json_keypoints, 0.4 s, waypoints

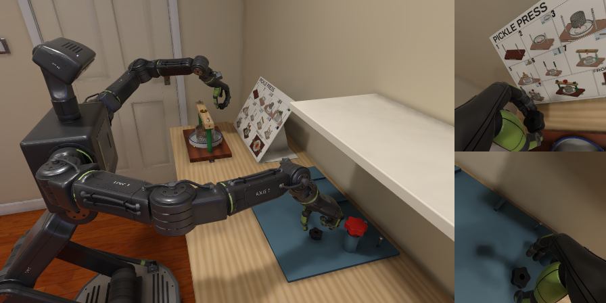R 692 -338 58, 0 2 -100, 100 -9 0, 60, tips 15 9 124, 24 84 125, 6 84 125, -10 40 66, -21 39 59. L 563 368 185, -1 0 -100, -88 -48 0, 30, tips 15 -22 124, 24 -68 125, 6 -67 125, -10 -42 56, -22 -42 51. Base. Camera 310 -837 637, 19 84 -50, 97 -23 -1
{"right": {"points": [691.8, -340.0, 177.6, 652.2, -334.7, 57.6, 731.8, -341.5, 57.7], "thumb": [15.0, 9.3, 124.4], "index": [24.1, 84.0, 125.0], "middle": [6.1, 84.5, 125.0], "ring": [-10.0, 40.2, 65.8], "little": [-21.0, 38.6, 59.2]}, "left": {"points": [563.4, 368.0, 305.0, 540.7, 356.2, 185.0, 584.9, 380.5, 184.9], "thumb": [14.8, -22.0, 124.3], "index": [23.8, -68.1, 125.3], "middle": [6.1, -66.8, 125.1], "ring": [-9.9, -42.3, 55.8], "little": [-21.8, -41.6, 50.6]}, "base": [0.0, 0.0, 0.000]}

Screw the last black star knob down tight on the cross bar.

{"right": {"points": [690.3, -343.6, 159.6, 656.7, -338.8, 39.5, 724.8, -344.7, 39.7], "thumb": [15.0, 15.3, 124.4], "index": [24.1, 78.0, 125.0], "middle": [6.1, 79.5, 125.0], "ring": [-10.1, 40.1, 65.8], "little": [-20.8, 38.8, 58.4]}, "left": {"points": [563.5, 368.1, 305.0, 547.2, 359.8, 185.1, 578.5, 377.0, 184.9], "thumb": [15.5, -37.1, 121.3], "index": [22.7, -59.7, 123.4], "middle": [5.9, -60.2, 123.0], "ring": [-10.0, -42.6, 55.7], "little": [-21.4, -41.6, 50.5]}, "base": [0.0, 0.1, 0.000]}
